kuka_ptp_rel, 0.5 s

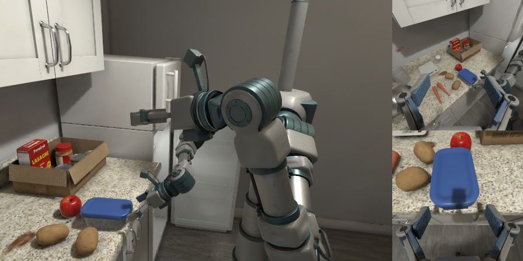R joints 58 -6 -94 84 6 -91 -85, 496 152 971, 79 -3 -61, -3 -100 0, 96. L joints 15 60 47 118 -72 88 -19, 370 413 1392, 72 -61 -32, -68 -72 -15, 96. Torso joints 489. Base. Camera 285 879 1532, 1 -95 -32, -100 -3 6

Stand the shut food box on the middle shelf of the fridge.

R: PTP_REL {A1 -3.73, A2 -1.64, A3 -8.63, A4 -4.26, A5 -13.31, A6 -0.07, A7 8.67}
L: PTP_REL {A1 0.01, A2 0.03, A3 -0.08, A4 0.01, A5 -0.02, A6 -0.06, A7 0.02}
